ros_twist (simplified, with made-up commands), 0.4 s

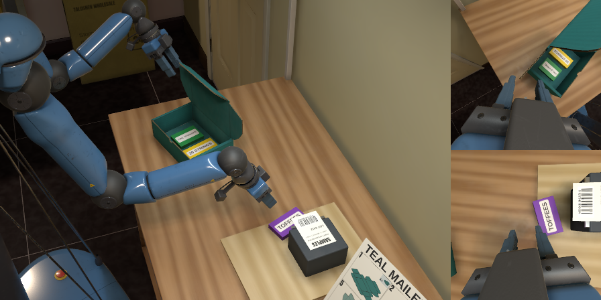R 574 -435 90, 47 -4 -88, -7 -100 1, 40. L 632 117 189, 29 -46 -84, -85 -53 0, 44. Base. Camera -157 -1283 1331, 42 59 -69, 81 -59 -2

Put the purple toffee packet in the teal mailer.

right_twist: {linear: {x: 0.070, y: -0.129, z: -0.049}, angular: {x: 0.02, y: 0.11, z: 0.12}}
right_gripper: {position: 0.000}
left_twist: {linear: {x: 0.000, y: 0.000, z: 0.000}, angular: {x: 0.00, y: 0.00, z: 0.00}}
left_gripper: {position: 0.044}
cmd_vel: {linear: {x: 0.000, y: 0.000}, angular: {z: 0.000}}
